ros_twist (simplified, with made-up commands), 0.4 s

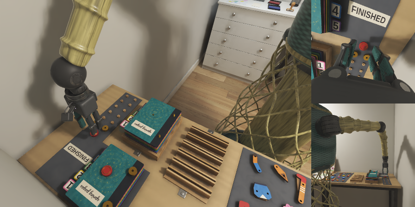R 884 -209 870, 0 0 -100, 56 -83 0, 46. Base. Camera 834 220 1375, -31 -62 -72, -91 42 3

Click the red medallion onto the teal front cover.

twist: {linear: {x: 0.006, y: -0.004, z: -0.088}, angular: {x: -0.01, y: 0.00, z: 0.00}}
gripper: {position: 0.039}
cmd_vel: {linear: {x: 0.000, y: 0.000}, angular: {z: 0.000}}
